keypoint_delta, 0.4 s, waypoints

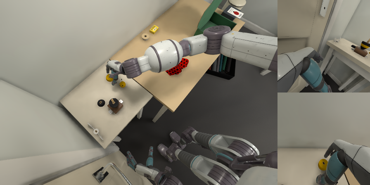R -164 740 396, -34 93 -17, -44 1 90, 49, tips 21 10 153, 21 105 155, 9 54 93. L 28 871 -51, -15 64 75, 97 -4 22, 119, tips 21 14 152, 30 -130 154, 6 -130 154. Base. Camera 1611, 2 93 36, 100 -2 0

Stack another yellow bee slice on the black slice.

R487526524490502505499500518t500500500i500500500m500500499 L499499500500500501500500501m500500500 B500500500
